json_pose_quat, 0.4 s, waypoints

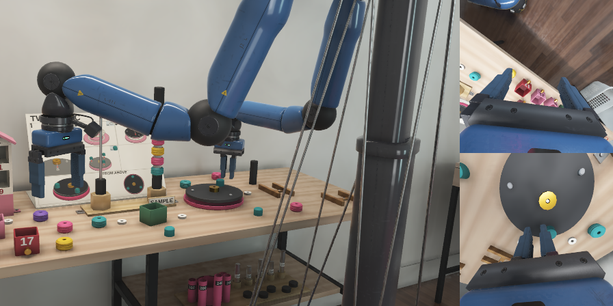R 453 -264 843, 1 -1 -100, 95 31 1, 19. L 450 453 959, 0 0 -100, 0 100 0, 94. Base. Camera -376 1167 1273, 49 -85 -21, -86 -51 6
{"right": {"position": [0.453, -0.264, 0.843], "rotation": [0.009, 0.585, 0.811, -0.001], "gripper": 0.019}, "left": {"position": [0.450, 0.453, 0.959], "rotation": [0.001, 0.000, -1.000, 0.000], "gripper": 0.094}, "base": [0.000, 0.000, 0.000]}

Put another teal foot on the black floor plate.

{"right": {"position": [0.308, -0.192, 0.829], "rotation": [0.004, 0.465, 0.885, 0.001], "gripper": 0.050}, "left": {"position": [0.449, 0.454, 0.959], "rotation": [0.000, 0.000, -1.000, 0.000]}}
